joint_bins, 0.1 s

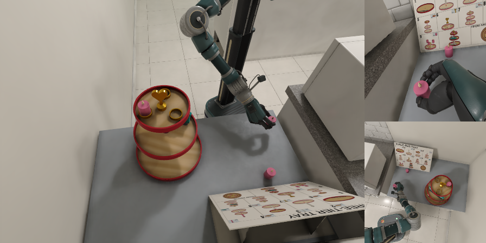R joints 17 71 -68 97 -63 -20 -164, 478 -295 845, 41 65 -64, 85 -53 0, 31, tips 15 24 124, 24 70 125, 6 69 125, -10 42 56, -22 42 51. Torso joints 804. Base. Camera 740 -886 1579, -51 27 -81, 50 87 -3

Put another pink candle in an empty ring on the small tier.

125 140 132 133 120 130 142 41 128 128 128 128 128 128 128 128 128 128 128 128 128 128 128 128 128 128 128
